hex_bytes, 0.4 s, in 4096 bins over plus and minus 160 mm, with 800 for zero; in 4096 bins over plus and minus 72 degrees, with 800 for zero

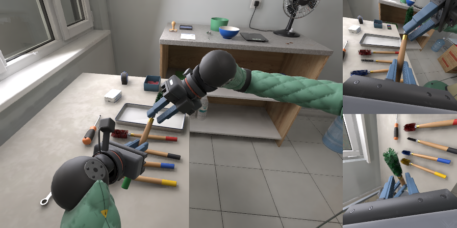R -29 324 430, -71 70 -2, 67 69 26, 30. L -68 377 365, 34 42 84, 93 0 -38, 16. Camera 577, 3 59 81, 100 -4 0

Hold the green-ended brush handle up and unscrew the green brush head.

81F801802800801801BA88067FB8057FE800801FFF
